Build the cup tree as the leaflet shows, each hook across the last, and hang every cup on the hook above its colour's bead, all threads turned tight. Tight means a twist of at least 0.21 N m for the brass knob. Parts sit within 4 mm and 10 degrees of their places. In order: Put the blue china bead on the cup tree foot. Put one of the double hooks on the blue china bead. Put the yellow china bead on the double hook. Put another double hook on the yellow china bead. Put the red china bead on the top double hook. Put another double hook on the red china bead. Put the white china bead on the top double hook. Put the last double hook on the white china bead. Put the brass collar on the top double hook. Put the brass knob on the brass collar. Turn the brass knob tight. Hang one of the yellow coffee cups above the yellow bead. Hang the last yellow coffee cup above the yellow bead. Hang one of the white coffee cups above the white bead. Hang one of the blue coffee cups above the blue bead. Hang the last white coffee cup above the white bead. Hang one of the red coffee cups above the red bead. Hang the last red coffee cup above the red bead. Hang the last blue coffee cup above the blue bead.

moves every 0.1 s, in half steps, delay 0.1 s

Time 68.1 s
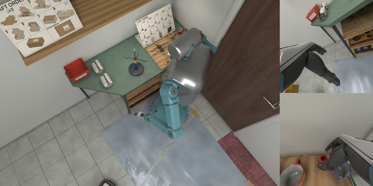C569 R623934568497585553600500506032t515514624i515579625m506543574e637867486 L488946360500600500589500454096t515512623i521394624m504394625e549852309

R500536500
R500528500e493504507
hold
R500504500
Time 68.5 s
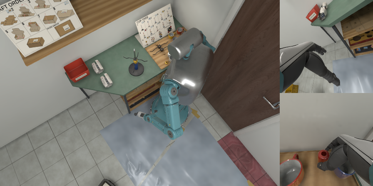C569 R623940568497585553600500505032t515514624i515579625m506543574e635868487 L488946360500600500589500454096t515512623i521394624m504394625e549852309

hold
Rt500505500i500495500
hold
Rt500505500i500495500
Rt500504500i500495500
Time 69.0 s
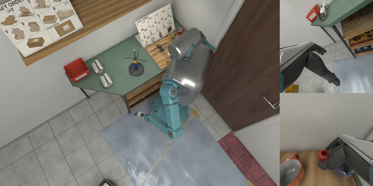C569 R623940568497585553600500506026t515518624i515575625m506543574e635868487 L488946360500600500589500454096t515512623i521394624m504394625e549852309

Rt500504500i500494500
Rt500504500i500499500
Rt500504500
Rt500502499i501496499
Rt500506498i501490498m500500498
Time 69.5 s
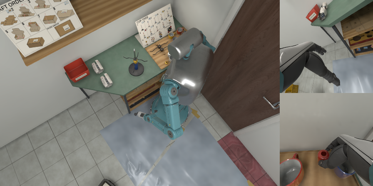C569 R623940568497585553600500506020t515522624i515571625m506543574e635868487 L488946360500600500589500454096t515512623i521394624m504394625e549852309

Rt501511498i502485497m500500497
Rt501513497m500500497
Rt501513498m500500497
Rm500500497
Rm500500497
Rm500500497
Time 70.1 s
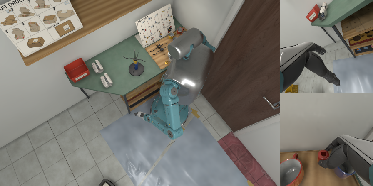C569 R623940568497585553600500505019t515522624i515569625m507543568e635868487 L488946360500600500589500454096t515512623i521394624m504394625e549852309

R500498500
R500484500m500500497
R500466500
R498450501500498500500m500500497
R494442502500496500500
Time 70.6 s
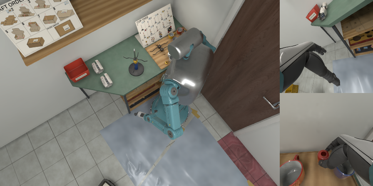C569 R623935568497585553600500506019t515522624i515569625m507543565e637867486 L488946360500600500589500454096t515512623i521394624m504394625e549852309

R482444502497486499500e528478503
R468452502494476499500m500501499e530474509
R449452503493466497500e524474515
R432450503493462497500e519476521
